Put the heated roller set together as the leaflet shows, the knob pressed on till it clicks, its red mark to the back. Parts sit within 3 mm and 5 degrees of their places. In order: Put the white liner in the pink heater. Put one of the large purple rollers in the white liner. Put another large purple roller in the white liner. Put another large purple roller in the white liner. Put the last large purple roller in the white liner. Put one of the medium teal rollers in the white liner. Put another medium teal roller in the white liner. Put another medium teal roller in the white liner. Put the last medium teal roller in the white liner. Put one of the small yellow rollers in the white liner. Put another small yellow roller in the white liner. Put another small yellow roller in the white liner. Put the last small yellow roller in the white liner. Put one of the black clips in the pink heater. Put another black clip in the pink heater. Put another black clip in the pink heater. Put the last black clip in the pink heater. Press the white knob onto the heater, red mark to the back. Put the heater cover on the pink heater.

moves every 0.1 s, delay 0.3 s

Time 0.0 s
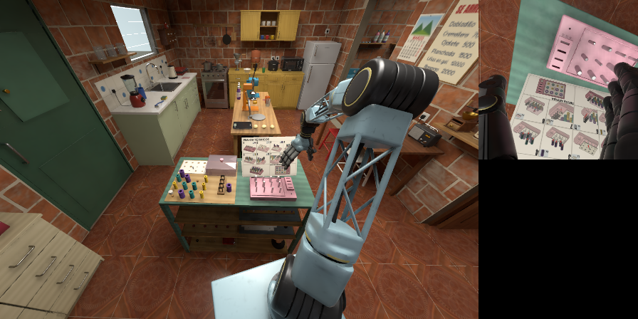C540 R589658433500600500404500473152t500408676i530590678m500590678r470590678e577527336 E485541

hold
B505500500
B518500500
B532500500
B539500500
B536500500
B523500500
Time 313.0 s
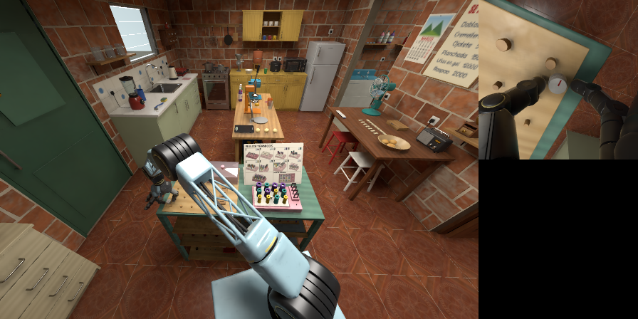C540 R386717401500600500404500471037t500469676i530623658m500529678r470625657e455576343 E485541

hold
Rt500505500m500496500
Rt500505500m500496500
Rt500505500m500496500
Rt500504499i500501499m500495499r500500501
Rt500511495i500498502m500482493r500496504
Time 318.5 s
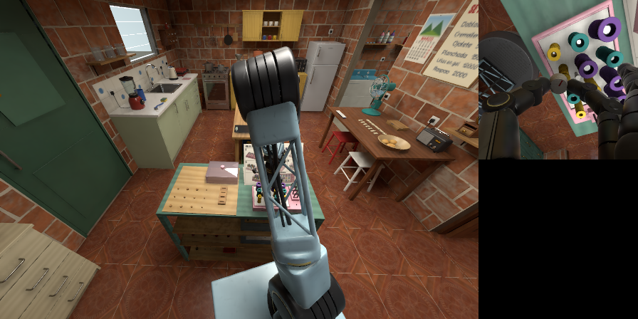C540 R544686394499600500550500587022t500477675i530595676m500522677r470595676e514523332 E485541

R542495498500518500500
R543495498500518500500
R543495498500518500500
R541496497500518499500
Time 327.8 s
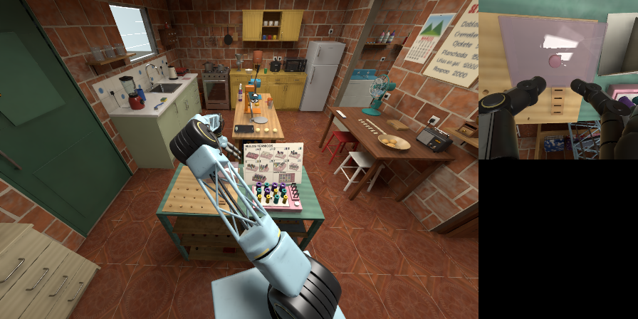C540 R470678461507600499600493495037t500469676i530624657m500530678r470624657e467570352 E485541

R501512500
hold
R500500499
hold
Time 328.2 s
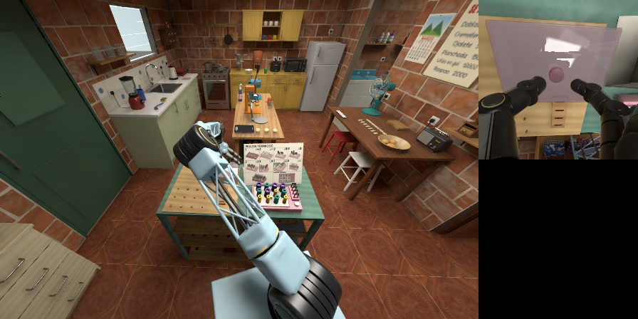C540 R470690463507600499600493495037t500469676i530624657m500530678r470624657e467577356 E485541

hold
R500504501
R499508501
R499512501
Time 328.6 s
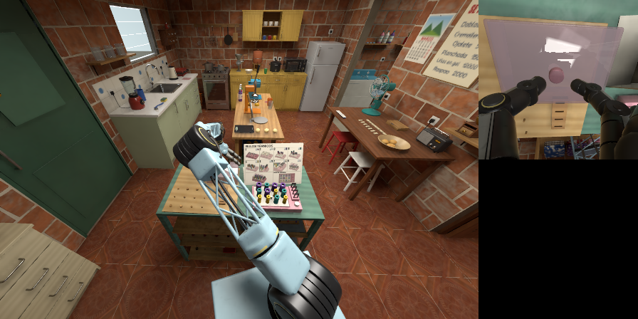C540 R470690463507600499600493495037t500469676i530624657m500530678r470624657e467577356 E485541

R499513501501501500500
R500512501
R500510500
R500507500
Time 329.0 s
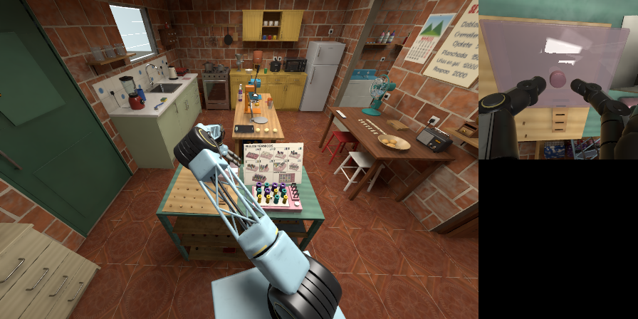C540 R470694463507600499600493495037t500469676i530624657m500530678r470624657e466579357 E485541

hold
hold
hold
hold
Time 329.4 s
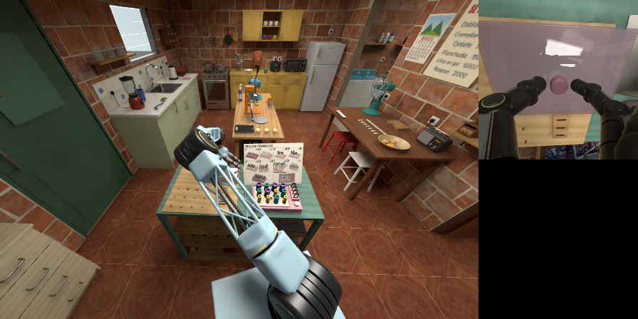C540 R470698463507600500600493494037t500469676i530624657m500530678r470624657e466581358 E485541

Rt500502500m500498500
Rt500504500m500495500
Rt500504500
Rt500504500m500495500
Rt500504500m500495500
Rt500504500m500495500
Rt500504501m500500499
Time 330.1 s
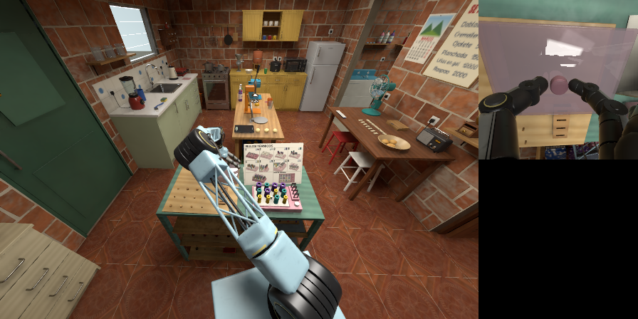C540 R470698463507600500600493494029t500473676i530624657m500525678r470624657e466581358 E485541

Rt500501500m500497499
Rt500508497i500496503m500484494r500498502
Rt500516493i500493506m500471488r500495504
R500497500t500521491i500492506m500465484r500492506
R500489500i500492506r500492506
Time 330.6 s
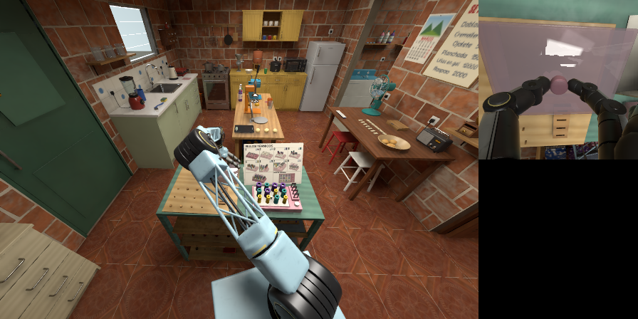C540 R470698463507600500600493494024t500476676i530624657m500523678r470624657e466581358 E485541

R500478498t500521491i500492506r500492506
R500466494i500492505r500492505e499483489
R498460488i500492505r500492505
R495461478i500492505r500492505
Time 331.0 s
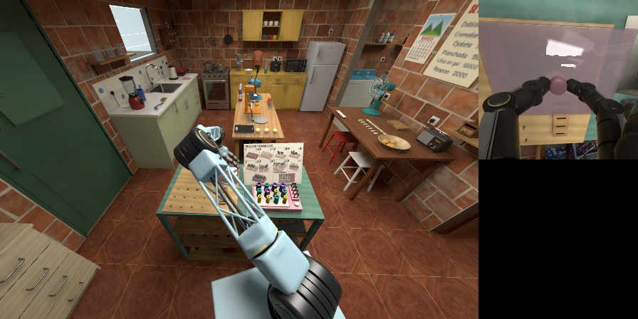C540 R470695463507600500600493494020t500477675i530615664m500521677r470616663e466580357 E485541

R494466468i500492505r500494504
R492476457i500492504r500494504
R491486451i500492504r500494504
R491492449i500493503r500493504e489473459
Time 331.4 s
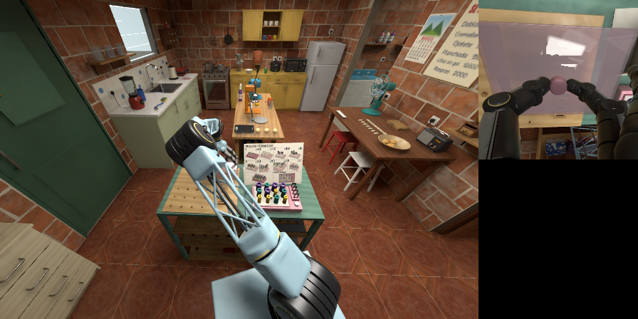C540 R468679456507600501600493494020t500477675i530605671m500521677r470606670e465569349 E485541

R491495448r500493504e490476459
R493496446499499499500e495476460
R499495447e500475461
R509493450e506473464
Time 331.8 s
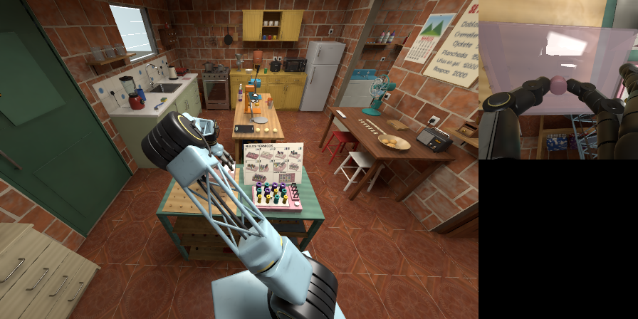C540 R464673435506600501600494494020t500477675i530596675m500521677r470599674e462555332 E485541

R520492456e512473470
R534492466e517475479
R545492477e521478489
R551492489e522482499
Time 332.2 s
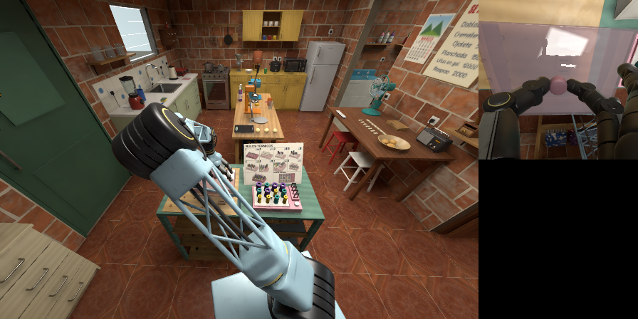C540 R466671412507600501600493495020t500477675i530595676m500521677r470595676e462543315 E485541

R553491497e522486506
R553492502e521489510
R553493503e521491511
R553492504e521491512
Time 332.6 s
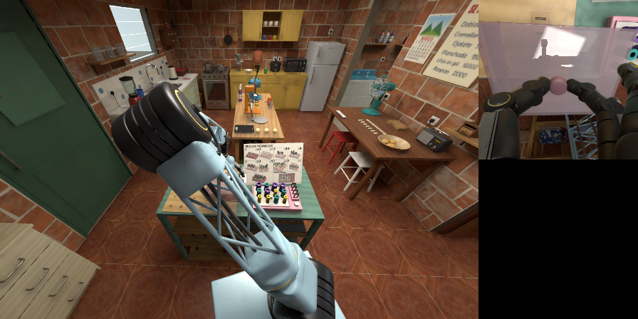C540 R486668404507600501600493495020t500477675i530595676m500521677r470595676e471533309 E485541

R553492504e521492512
R553492504500499500500e521493512
R553493503e521494512
R553492503500500499500
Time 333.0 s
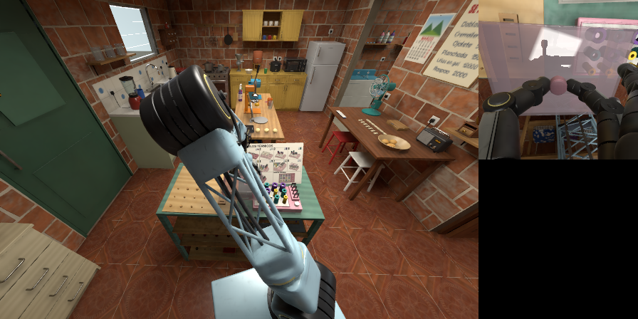C540 R509665405507600500600493495020t500477675i530595676m500521677r470595676e481528313 E485541

R552493503
R550495503
R546501503
R535512503
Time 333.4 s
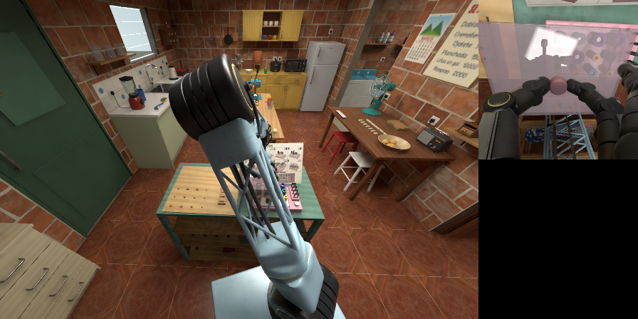C540 R532661407507600500600493496020t500477675i530595676m500521677r470595676e491525319 E485541

R522520502
R511520501
R503515500
R501507499
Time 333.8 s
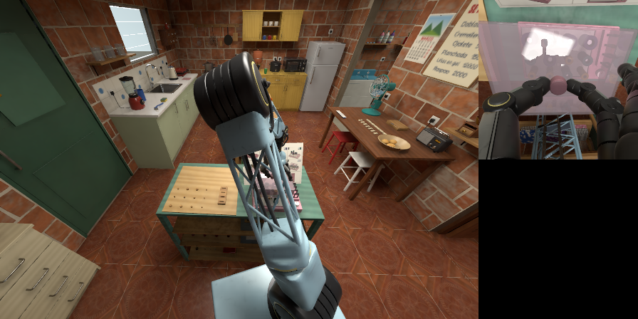C540 R550665408507600500600493496020t500477675i530595676m500521677r470595676e499525327 E485541

hold
hold
hold
R500507500
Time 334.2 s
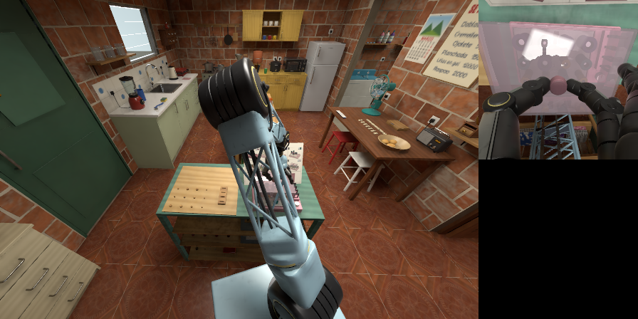C540 R552670408507600500600493496020t500477675i530595676m500521677r470595676e500528332 E485541

R500515500t500522490m500468485r500499500
R501520500
R501521500
R500522500
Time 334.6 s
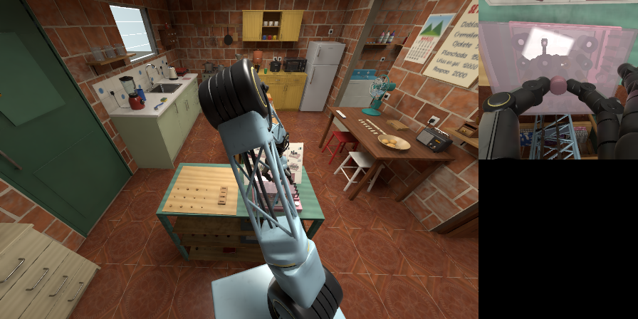C540 R552672408507600500600493496020t500477675i530595676m500521677r470595676e500528333 E485541

R500521500501499501500
R500515500e500507510
R501509499e498506506
R499506500e500504504
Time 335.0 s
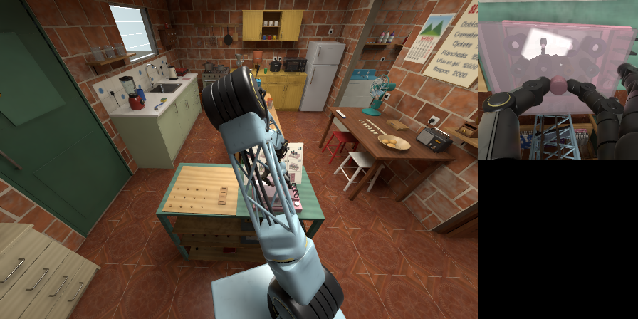C540 R552682408507600500600493496020t500477675i530595676m500521677r470594676e499533339 E485541

R500505500e501503504
R500505500e501503504
R500506499e501503504
Re501502502
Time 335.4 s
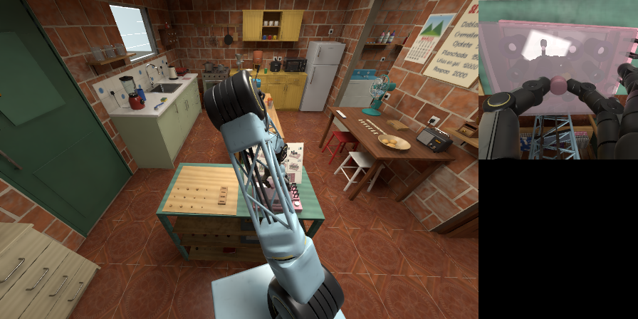C540 R552687408507600501600493497020t500477675i530595676m500521677r470594676e500535342 E485541

R500500500
hold
hold
R500501500t500511496m500483494
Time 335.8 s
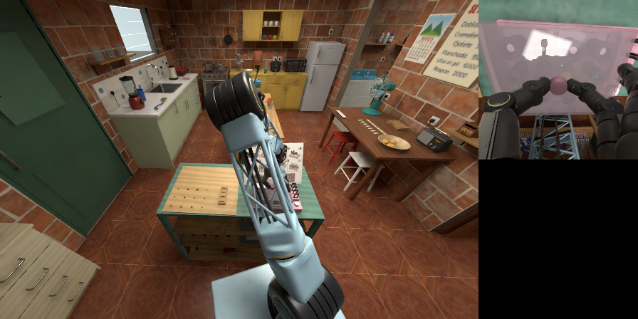C540 R552688408507600501600493497020t500478675i530595676m500521677r470594676e500536343 E485541

Rt500499500m500499500
Rm500501500
hold
Rt500499500
Ri500502499m500501500r500502499
Rt500495500i500504498m500504500r500504498
Rt500490500i500516492m500509500r500515492
Rt500490500i500520489r500520488
Rt500494500i500516490r500519488
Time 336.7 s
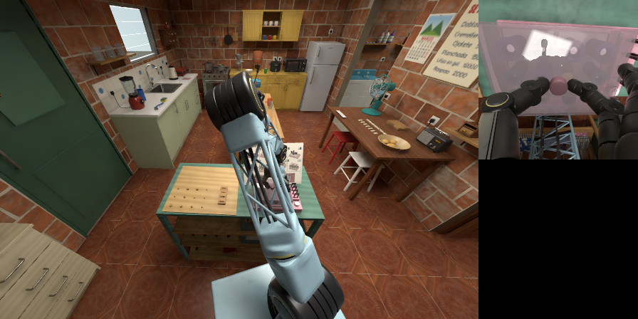C540 R552689408507600501600494497026t500475675i530595675m500524678r470595676e500536343 E485541

Ri500514490r500515489
Ri500510492
R500495500i500507494r500506495
R500487500r500504497
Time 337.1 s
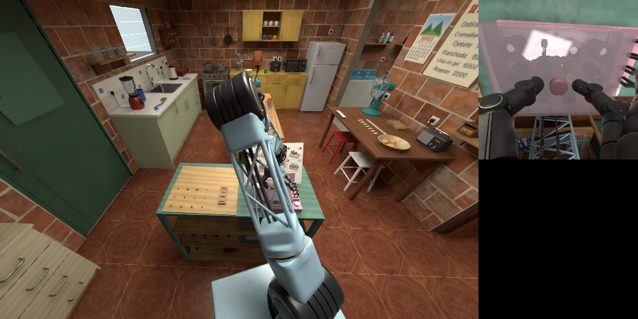C540 R552689408507600501600493497043t500466675i530615665m500532678r470616664e500536344 E485541

R500477499i500503497
R500468499i500503497
R500461500
R500457500
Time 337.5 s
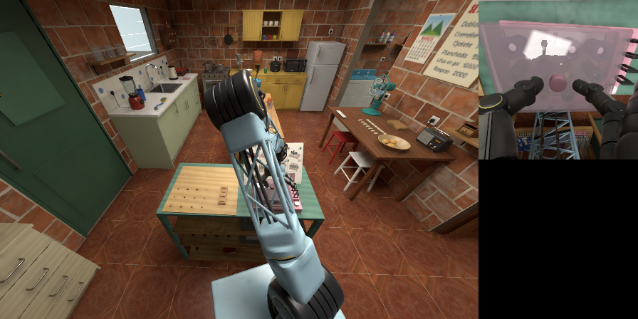C540 R552685408506600501600494497044t500466675i530620661m500532678r470624657e500535342 E485541

R501459500i500503497
R501466500
R500479501i500503497
R499495501i500503497
